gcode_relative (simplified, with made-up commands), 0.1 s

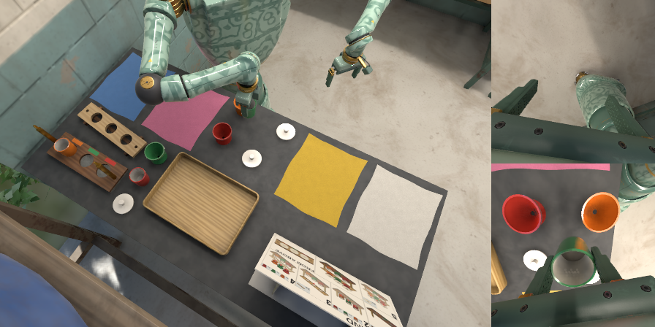R 367 -87 148, 1 1 -100, -77 64 0, 58. L 343 333 85, 0 0 -100, 0 -100 0, 110. Base. Camera 935 -290 1035, -37 12 -92, 35 93 -2

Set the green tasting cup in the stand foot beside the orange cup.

T1 G91 G1 X-3.3 Y-18.8 Z4.7 A0.0 B0.3 C-0.2 S54.9
